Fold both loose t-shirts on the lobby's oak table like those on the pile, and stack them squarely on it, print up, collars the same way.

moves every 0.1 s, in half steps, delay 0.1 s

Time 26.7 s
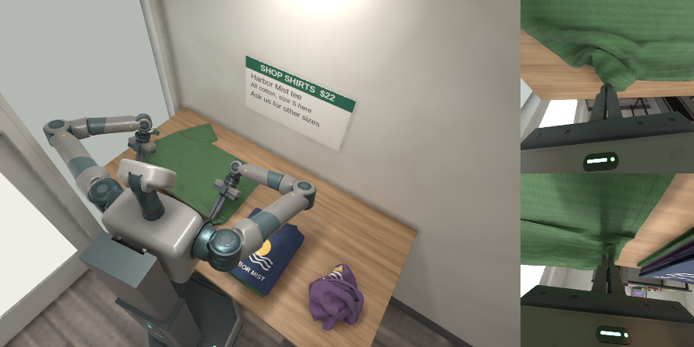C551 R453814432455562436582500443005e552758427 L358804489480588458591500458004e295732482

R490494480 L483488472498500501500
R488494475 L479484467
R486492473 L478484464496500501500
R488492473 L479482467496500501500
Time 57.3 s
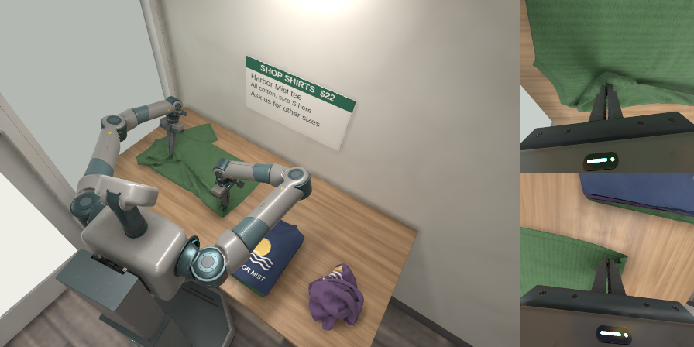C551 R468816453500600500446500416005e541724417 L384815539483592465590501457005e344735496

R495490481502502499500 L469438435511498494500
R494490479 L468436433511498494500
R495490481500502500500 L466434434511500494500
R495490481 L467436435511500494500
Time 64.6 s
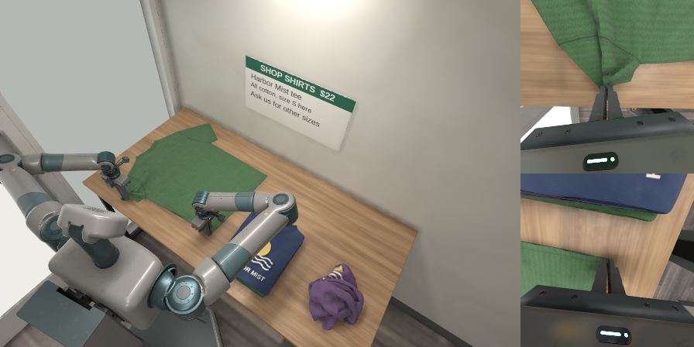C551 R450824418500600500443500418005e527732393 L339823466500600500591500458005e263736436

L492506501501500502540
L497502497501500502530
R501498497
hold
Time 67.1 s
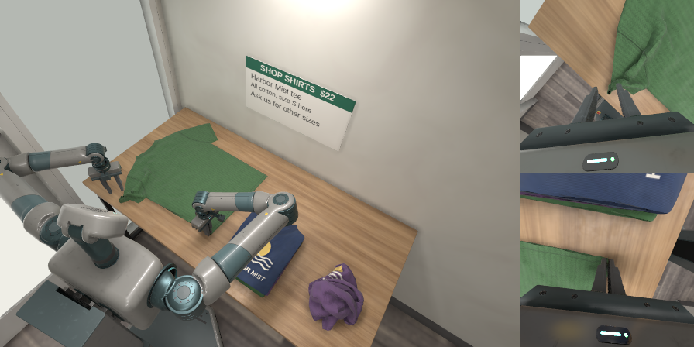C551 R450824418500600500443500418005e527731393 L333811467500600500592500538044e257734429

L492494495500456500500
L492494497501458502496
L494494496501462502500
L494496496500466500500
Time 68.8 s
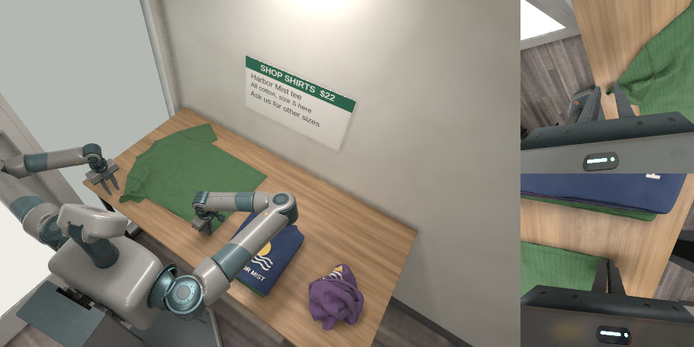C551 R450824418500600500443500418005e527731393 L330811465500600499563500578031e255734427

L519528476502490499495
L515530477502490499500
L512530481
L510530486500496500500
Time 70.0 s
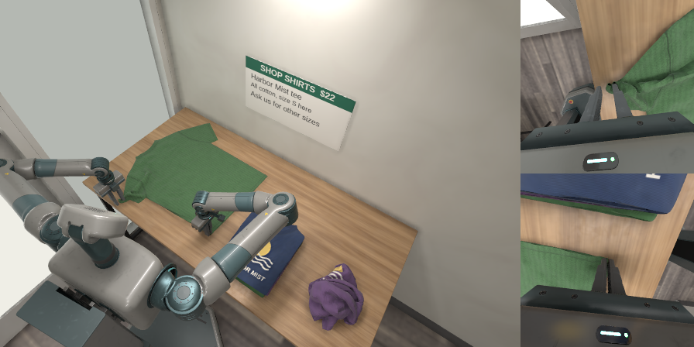C551 R450824418500600500443500418005e527731393 L334826460500600500557500582026e258736430

hold
hold
hold
L499498498500500500496
hold
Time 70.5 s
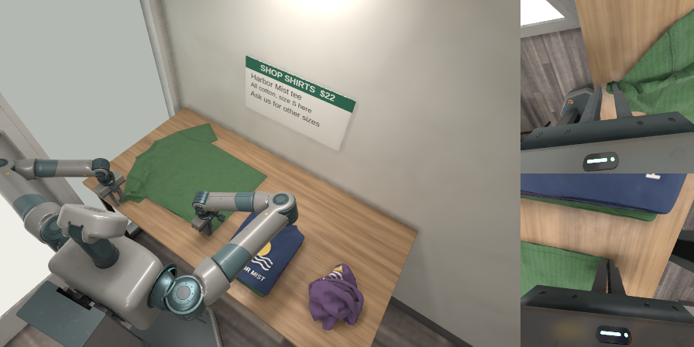C551 R450824418500600500443500418005e527731393 L334828460500600500557500582026e258736431

hold
L501498497
L501498497500500500496
hold
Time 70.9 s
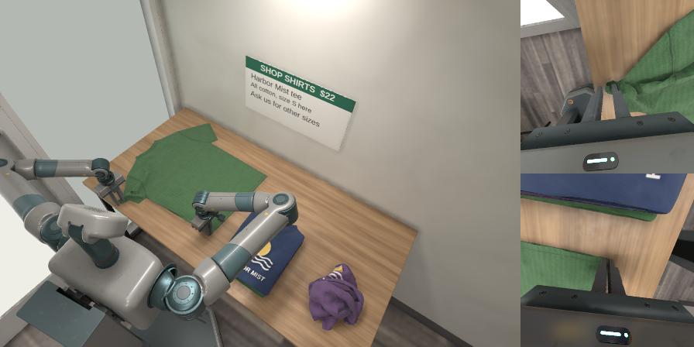C551 R450824418500600500443500418005e527731393 L334828460500600500557500582022e258736431

L501498497500500500495
L502498499
hold
hold
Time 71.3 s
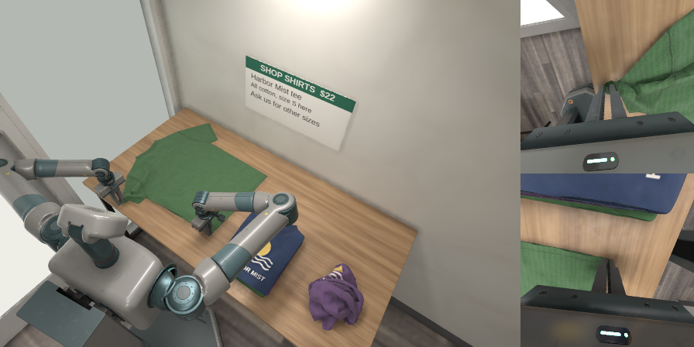C551 R450824418500600500443500418005e527731393 L334828460500600500557500582013e258736431

L501498497
L501498497500500500494
L501498497500500500494
hold
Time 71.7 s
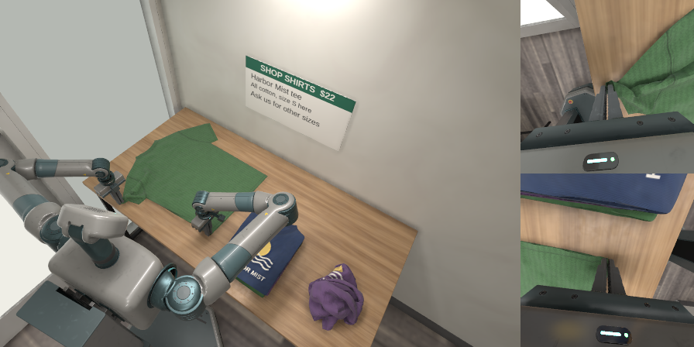C551 R450824418500600500443500418005e527731393 L334828460500600499557500582004e258736431

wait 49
L499494496
L497488497
L492480497
L489476498501500502495
L487474499
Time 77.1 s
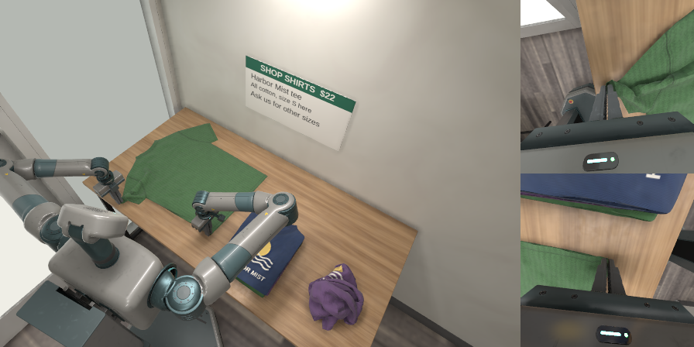C551 R450824418500600500443500418005e527731393 L333826460500600499557500582003e258736430

L487476499
L482482498
L480488497
L475492497
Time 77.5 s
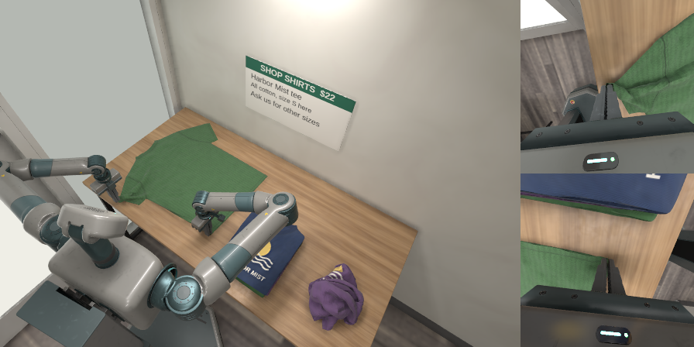C551 R450824418500600500443500418005e527731393 L331823460499600500557501582002e256736428

L473492495
L469494497
L466494496
L467496497
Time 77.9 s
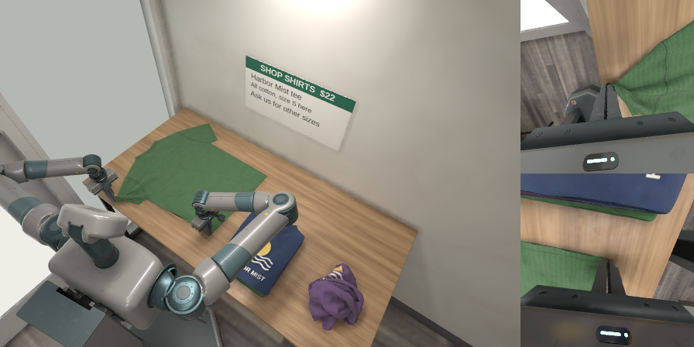C551 R450824418500600500443500418005e527731393 L327822460500600500557501582002e253736423

L466496496
L471496496
L473496497
L480496497
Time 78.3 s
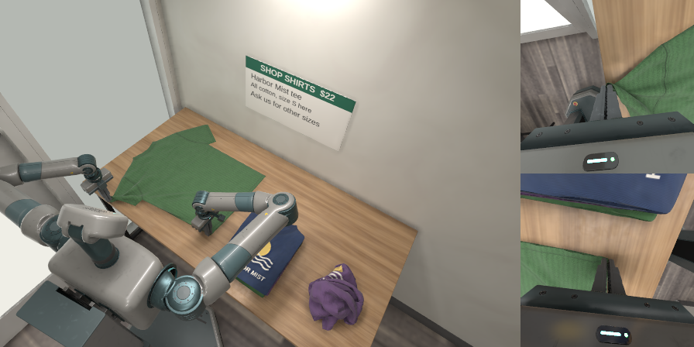C551 R450824418500600500443500418005e527731393 L322822460500600500557501582002e250736418

L486496497
hold
hold
L499498498
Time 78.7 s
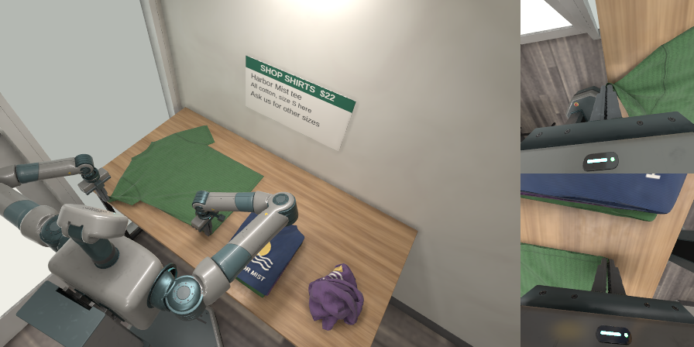C551 R450824418500600500443500418005e527731393 L319821460500600500557501582002e249736416

L499498498
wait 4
R501494497 L502484499
R502490499498500501500 L503472501
R502486499 L506458504
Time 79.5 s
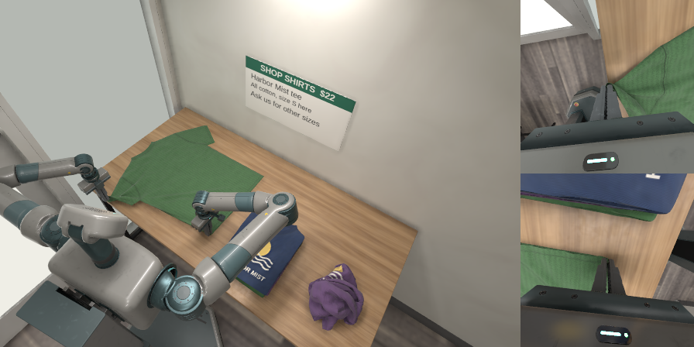C551 R450824418500600500443500418005e527731393 L319821460499600500557501582002e249736416

R503484501496502501500 L507452508
R503482501 L511446511
R505480502497500503500 L511442513
R506480504497500503500 L515440516
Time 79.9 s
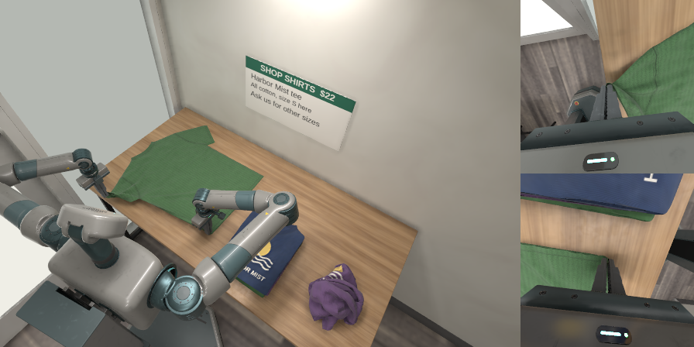C551 R450822418499600498443498418005e528730393 L320813462500600500557501582002e249735416

R506480504497500503500 L516438520
R507480506495500504500 L520436525
R509480507e504484494 L522434530
R510478509495500504500 L526434535
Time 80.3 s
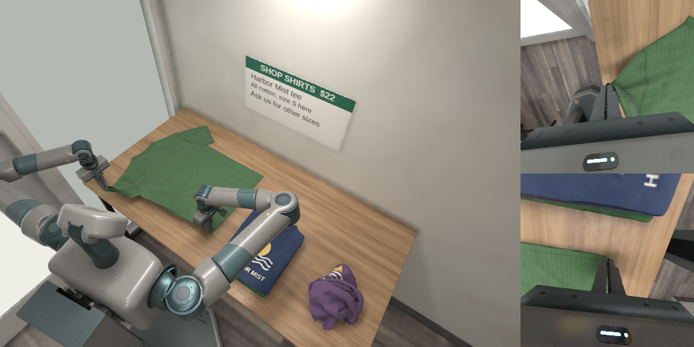C551 R451819419497600496443495418005e529729392 L322804465500600500557501582002e251734419

R511478511495500504500 L530434540
R511478511495500504500 L534436545
R511480513495500504500 L537438548e539476554
R514482514495500504500 L539442554e543472557
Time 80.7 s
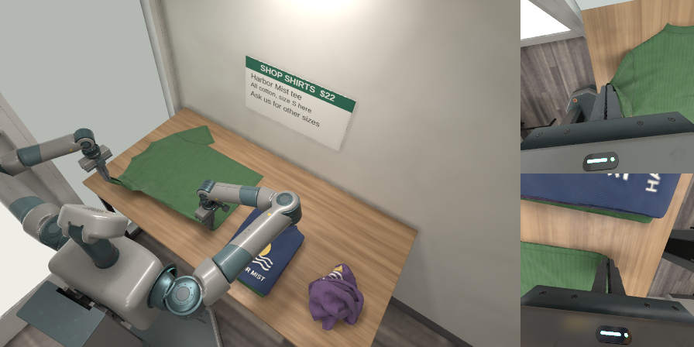C551 R452816421495600493443492418005e530726391 L326795471500600499557501582002e255732426

R515482516495500504500 L543444558
R515484518495500504500 L546450564
R516484520495500504500 L549456567
R517486522495500504500 L552462570
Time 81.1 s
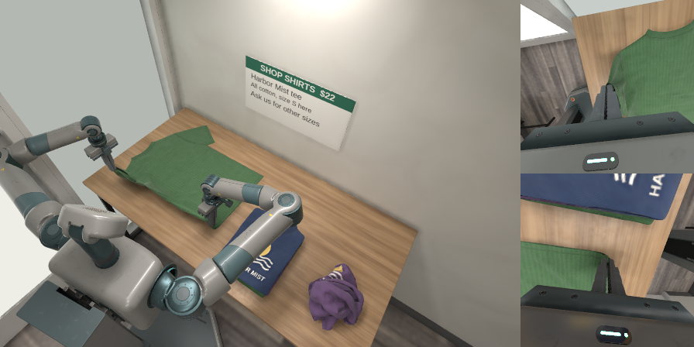C551 R454813424493599490444488418005e531725390 L334785482500600499557501582002e262728435

R517490522495500504500 L554468574
R519492521495500504500 L556476575
R519496521495500504500 L557482577
R519496521495500504500 L557492577e570482555
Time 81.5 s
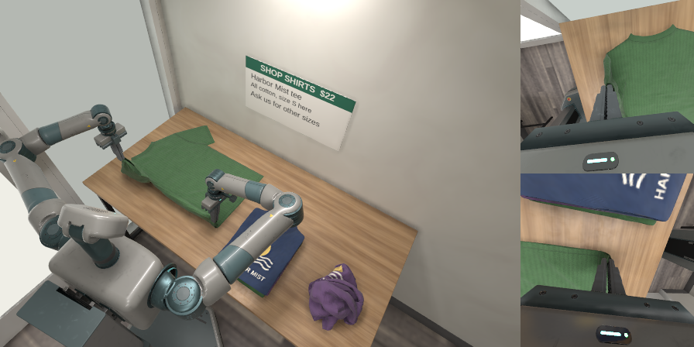C551 R457811428491599487444484419005e531726389 L342781494499600499557501582002e272724445

R517500523495500504500 L557500579504500499500
R517502523495500504500 L557508577
R517504522494500502500 L557514577
R519506521494500502500 L554524574
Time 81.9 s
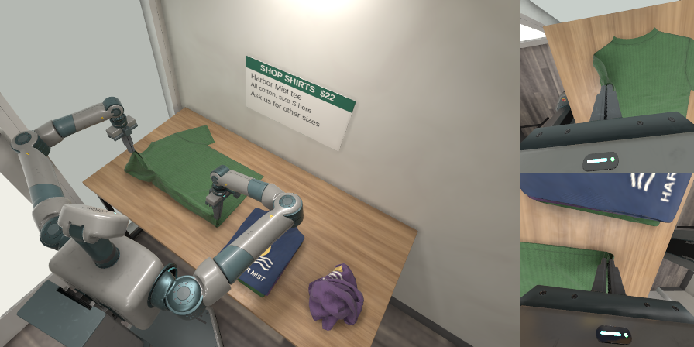C551 R460812432488598484444480419005e531727389 L351781507500600499557501582002e283722454

R519508521495500504500 L553530572
R516510520495500504500 L550536569
R515512518495500504500 L548542565
R515514516495500504500 L544546560
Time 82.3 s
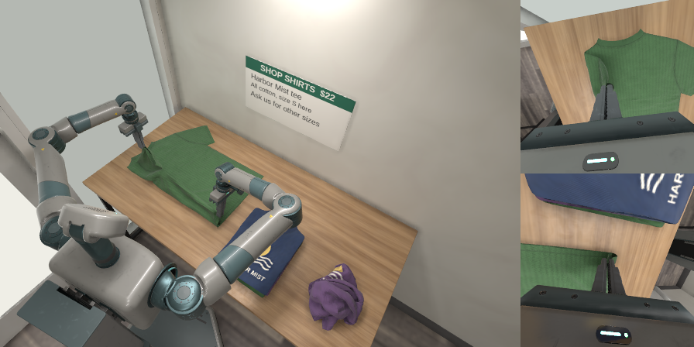C551 R462813435487597481445477420005e531729390 L358786518500600499557501582002e295723461

R514516514495500504500 L540552555
R512518515495500504500 L538554550
R511518513 L535558547e565522525
R511518511497500503500 L531560542
